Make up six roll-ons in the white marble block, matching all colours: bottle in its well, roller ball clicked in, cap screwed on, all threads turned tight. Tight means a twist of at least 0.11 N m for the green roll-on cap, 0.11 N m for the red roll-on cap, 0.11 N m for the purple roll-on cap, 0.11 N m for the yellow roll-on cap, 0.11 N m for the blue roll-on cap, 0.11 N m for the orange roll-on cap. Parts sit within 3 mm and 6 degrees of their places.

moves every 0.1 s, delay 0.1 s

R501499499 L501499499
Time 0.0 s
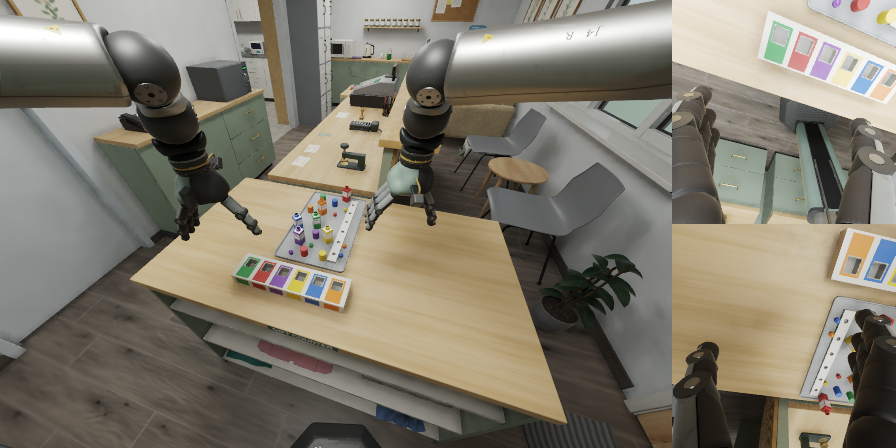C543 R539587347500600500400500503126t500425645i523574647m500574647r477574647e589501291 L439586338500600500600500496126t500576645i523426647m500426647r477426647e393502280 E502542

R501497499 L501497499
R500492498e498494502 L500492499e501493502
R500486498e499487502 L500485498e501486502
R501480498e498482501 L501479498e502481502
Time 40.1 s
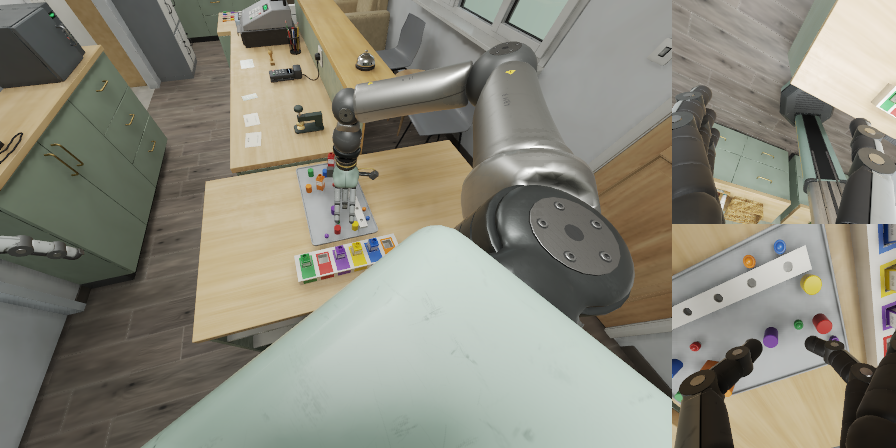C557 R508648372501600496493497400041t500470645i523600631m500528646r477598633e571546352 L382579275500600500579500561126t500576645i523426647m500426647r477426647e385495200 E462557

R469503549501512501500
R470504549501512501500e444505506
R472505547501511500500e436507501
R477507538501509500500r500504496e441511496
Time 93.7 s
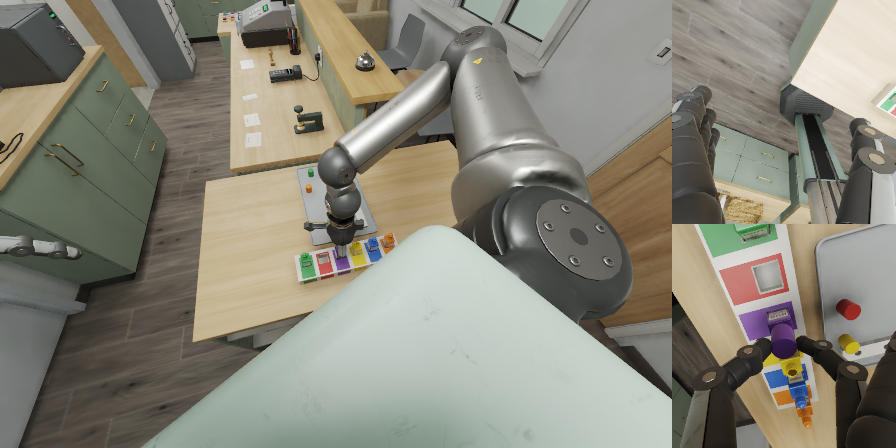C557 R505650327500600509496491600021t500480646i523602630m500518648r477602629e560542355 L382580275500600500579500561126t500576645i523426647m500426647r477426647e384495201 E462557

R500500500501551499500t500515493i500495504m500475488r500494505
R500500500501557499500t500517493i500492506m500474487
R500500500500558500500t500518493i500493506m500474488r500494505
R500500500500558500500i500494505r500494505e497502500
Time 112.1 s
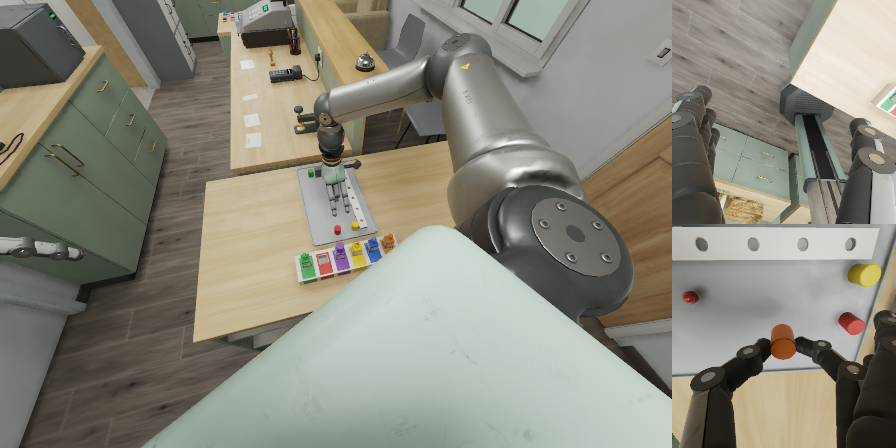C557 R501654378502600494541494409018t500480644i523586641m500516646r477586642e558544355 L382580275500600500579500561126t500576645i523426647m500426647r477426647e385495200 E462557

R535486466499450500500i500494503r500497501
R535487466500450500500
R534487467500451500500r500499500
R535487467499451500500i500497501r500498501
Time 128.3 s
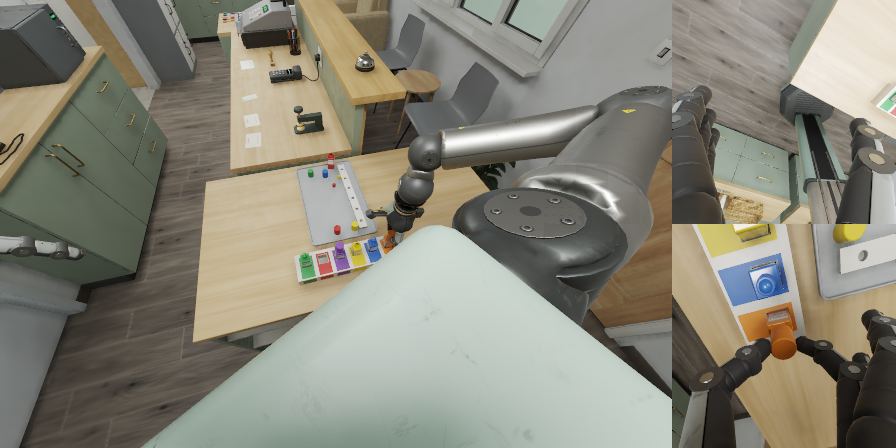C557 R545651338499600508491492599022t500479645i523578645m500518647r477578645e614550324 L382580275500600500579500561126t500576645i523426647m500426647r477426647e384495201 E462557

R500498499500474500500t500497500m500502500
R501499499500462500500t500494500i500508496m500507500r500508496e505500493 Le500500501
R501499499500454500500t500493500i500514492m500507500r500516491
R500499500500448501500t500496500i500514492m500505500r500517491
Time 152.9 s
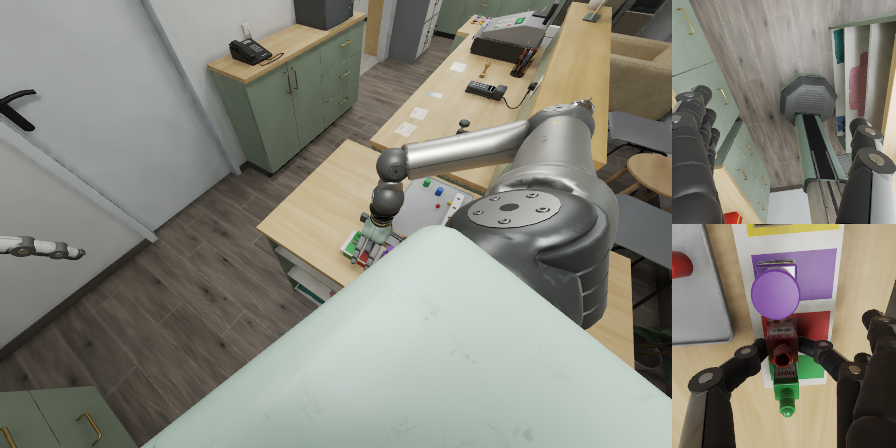C557 R531661332498600499444498417022t500478644i523578645m500518646r477580645e601562335 L382580275500600500579500561126t500576645i523426647m500426647r477426647e385495201 E462557

Rt500508497m500488496
R500499499t500501500m500499500
Rt500499500m500501500
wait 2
R500498499
R500493499
R501486499
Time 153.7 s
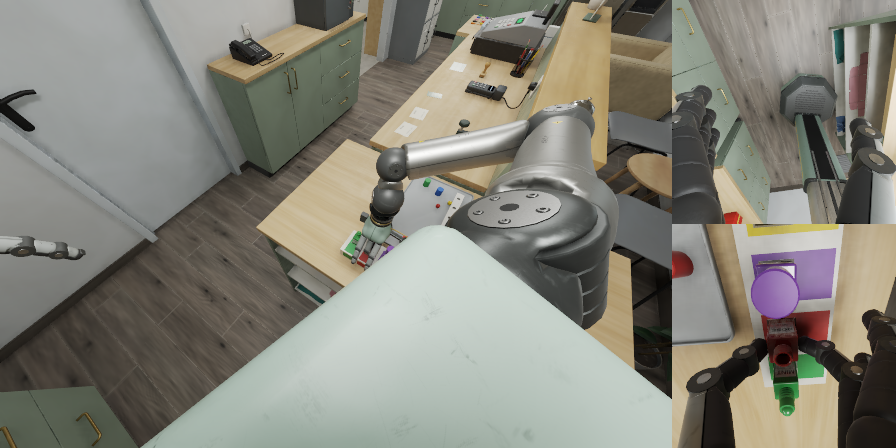C557 R531660332498600498444498417026t500476645i523578645m500520647r477580645e601562335 L382580275500600500579500561126t500576645i523426647m500426647r477426647e385495201 E462557

R502476500
R505468502500499500500
R518468511i500509495m500501500r500509495
R532475521500499500500i500514492m500502500r500514492
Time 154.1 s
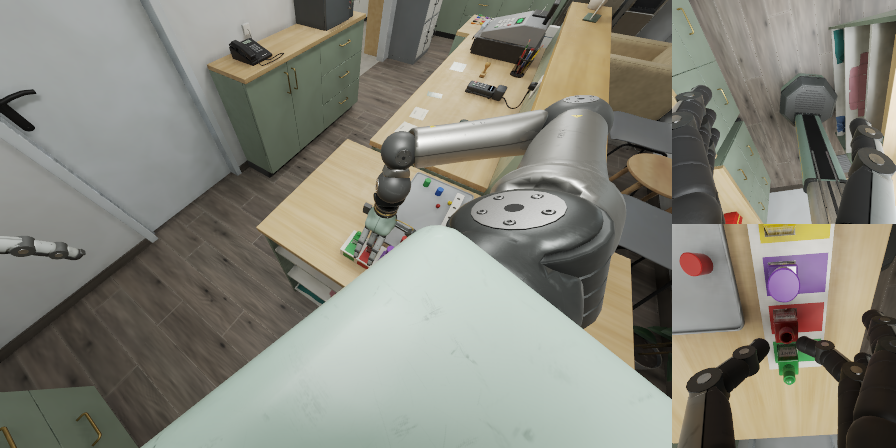C557 R533649333498600499445498416025t500477645i523579645m500519646r477580645e604558334 L382580275500600500579500561126t500576645i523426647m500426647r477426647e385495201 E462557

R540487528499499500500i500514492r500517489
R544498531499498500500i500513492r500515489
R545506531i500510493r500509493
R545509531500499500500i500509493r500507494
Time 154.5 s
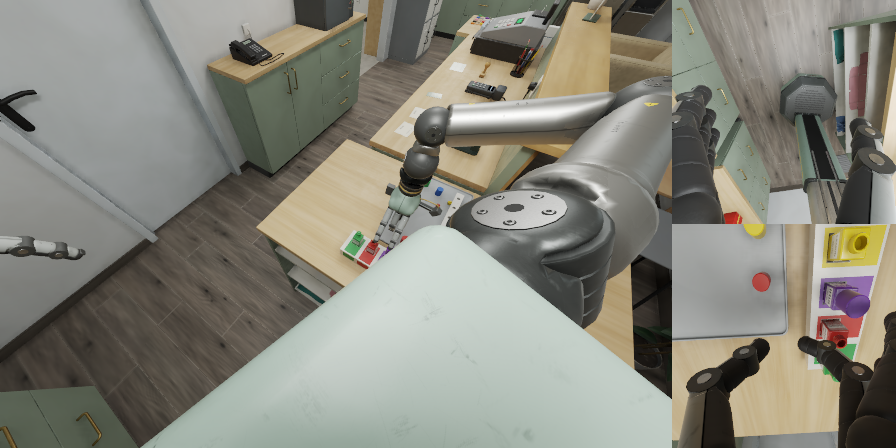C557 R551645346498600497447497415027t500477645i523595636m500521646r477597634e614546323 L382580275500600500579500561126t500576645i523426647m500426647r477426647e384495201 E462557

R544510530500498500500i500506495
R545511531500498500500
R544513530500498500500i500502498
R545514530
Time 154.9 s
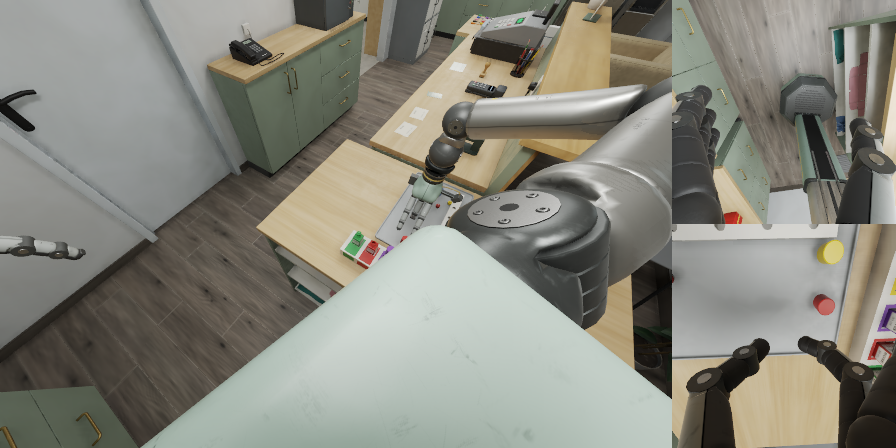C557 R571650360498600496449496414027t500477645i523602630m500521646r477602630e618541318 L382580275500600500579500561126t500576645i523426647m500426647r477426647e384495201 E462557

R544514529500499500500e498507504
R543515529500498500500e496511507
R542516530
R541517528500499500500
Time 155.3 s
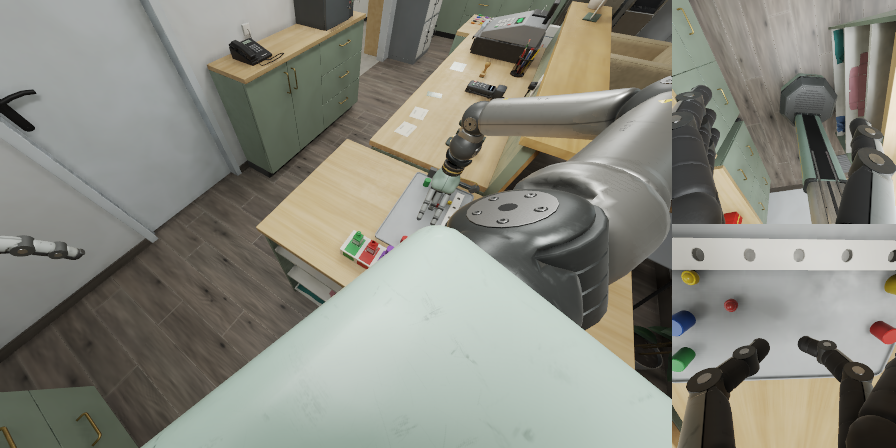C557 R590657374498600495451495413027t500477645i523602629m500521646r477602629e617543319 L382580275500600500579500561126t500576645i523426647m500426647r477426647e384495201 E462557

R531517522500499500500
R521516514
R511512506
R504507500
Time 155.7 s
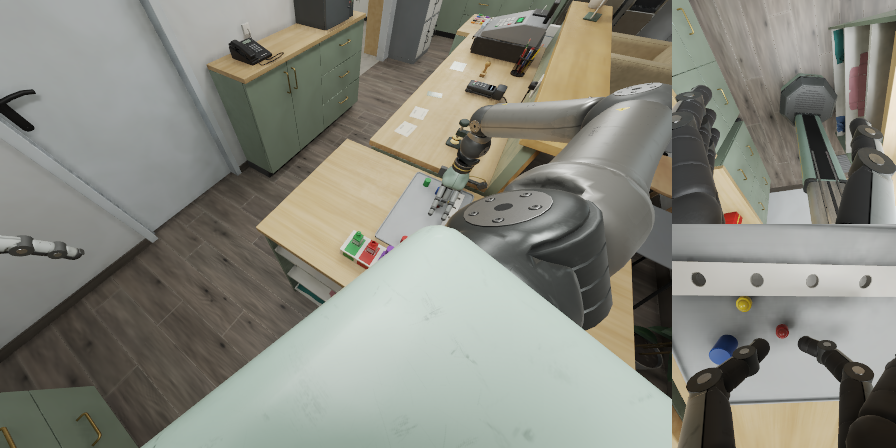C557 R602665382497600495452494412027t500477645i523602629m500521646r477602629e613549324 L382580275500600500579500561126t500576645i523426647m500426647r477426647e384495200 E462557

hold
hold
R499499499
hold
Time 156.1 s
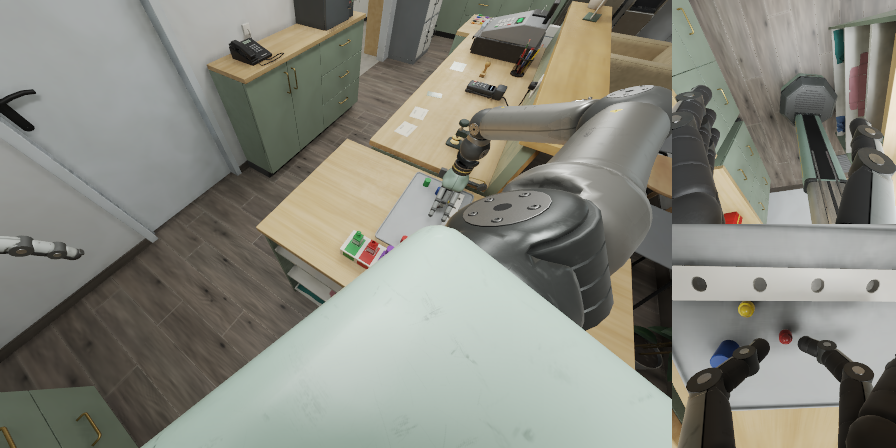C557 R603666383497600495452494412027t500477645i523602629m500521646r477602629e613550325 L382580275500600500579500561126t500576645i523426647m500426647r477426647e384495201 E462557

hold
hold
hold
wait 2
R497501498
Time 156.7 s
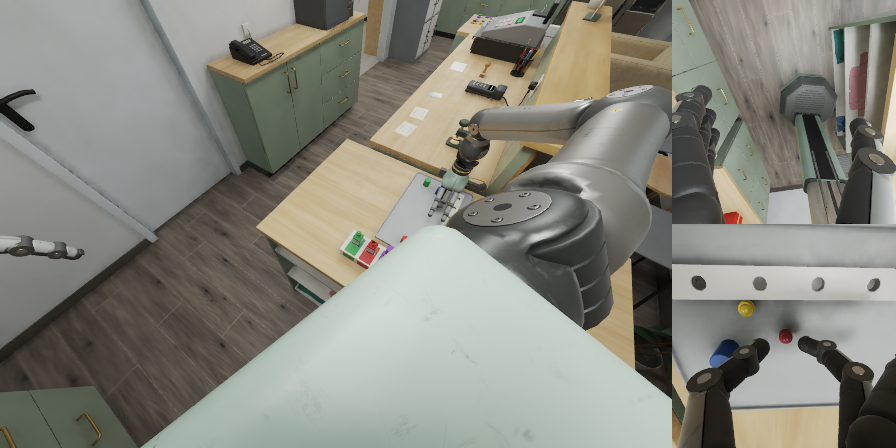C557 R603667383497600495452494413027t500477645i523602629m500521646r477602629e613550325 L382580275500600500579500561126t500576645i523426647m500426647r477426647e384495201 E462557

R495505497
R496508497
R499508498
R500507499
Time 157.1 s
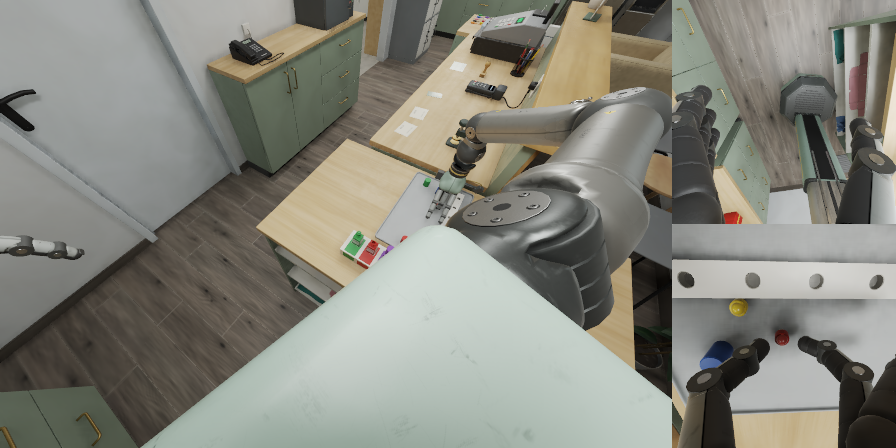C557 R601669382497600495452494413027t500477645i523602629m500521646r477602629e612551326 L382580275500600500579500561126t500576645i523426647m500426647r477426647e384495201 E462557

R500506499
hold
hold
hold
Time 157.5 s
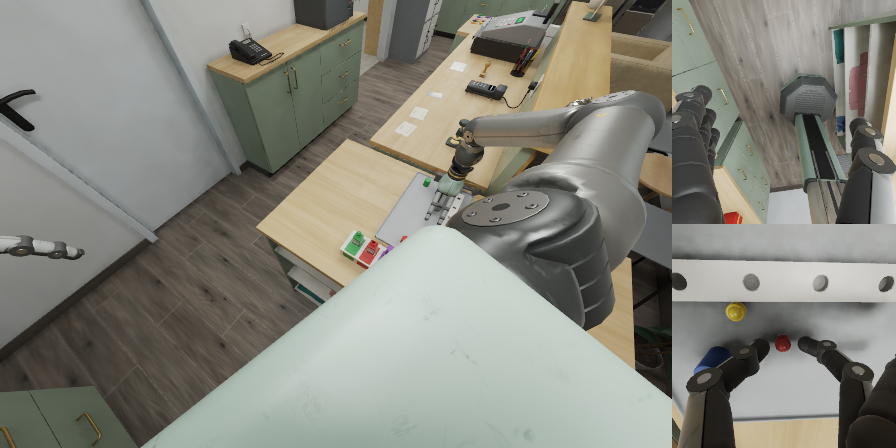C557 R601672382497600495452494413027t500477645i523602629m500521646r477602629e611553327 L382580275500600500579500561126t500576645i523426647m500426647r477426647e384495201 E462557

R500499499t500503500m500497500
R500500499t500504500m500495500
hold
Rt500504500m500495500
Rt500504500m500495500
